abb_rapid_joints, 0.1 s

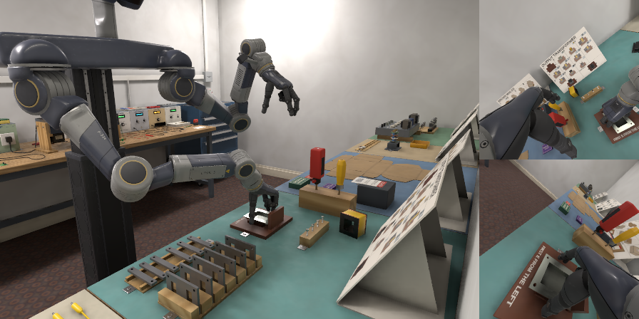R joints -25 49 -54 51 57 -51 -33, 399 267 35, 1 4 -100, 2 100 4, 96, tips 15 -9 124, 24 101 126, 6 102 125, -10 41 62, -21 39 57. L joints -105 -67 146 114 69 -113 13, 388 381 365, 0 0 -100, -100 0 0, 96, tips 15 9 124, 23 -102 126, 6 -102 125, -10 -40 66, -22 -39 60. Torso joints 629. Base. Camera 934 -541 479, -59 77 -25, 79 61 -2
T_ROB_R: MoveAbsJ [-25.1,49.2,-54.0,50.6,57.4,-50.8,-32.7], vmax, fine, tool0;
T_ROB_R: g_MoveTo 95.8;
T_ROB_R: Set_thumb [14.9,-8.9,124.0];
T_ROB_R: Set_index [23.9,101.4,125.8];
T_ROB_R: Set_middle [6.2,102.5,125.3];
T_ROB_R: Set_ring [-9.9,40.8,62.5];
T_ROB_R: Set_little [-21.3,39.5,57.2];
T_ROB_L: MoveAbsJ [-105.1,-66.8,146.0,113.8,69.3,-113.4,12.9], vmax, fine, tool0;
T_ROB_L: g_MoveTo 96.0;
T_ROB_L: Set_thumb [15.1,9.2,123.9];
T_ROB_L: Set_index [23.2,-101.9,125.5];
T_ROB_L: Set_middle [6.1,-102.1,125.3];
T_ROB_L: Set_ring [-9.8,-39.9,66.0];
T_ROB_L: Set_little [-21.6,-39.2,59.6];
Set_torso [629.3];
Set_base [0.0,0.0,0.0];

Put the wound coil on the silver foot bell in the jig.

T_ROB_R: MoveAbsJ [-25.0,49.2,-54.0,50.7,57.3,-51.0,-32.5], vmax, fine, tool0;
T_ROB_R: g_MoveTo 95.4;
T_ROB_R: Set_thumb [15.0,-8.8,124.4];
T_ROB_R: Set_index [23.9,102.4,125.7];
T_ROB_R: Set_middle [6.2,103.1,125.2];
T_ROB_R: Set_ring [-9.9,41.1,64.0];
T_ROB_R: Set_little [-21.4,39.5,58.8];
T_ROB_L: Set_thumb [15.2,9.3,124.3];
T_ROB_L: Set_middle [6.1,-102.2,125.3];
T_ROB_L: Set_ring [-9.8,-39.9,65.9];
T_ROB_L: Set_little [-21.4,-39.2,59.6];
Set_base [-0.2,0.0,0.0];
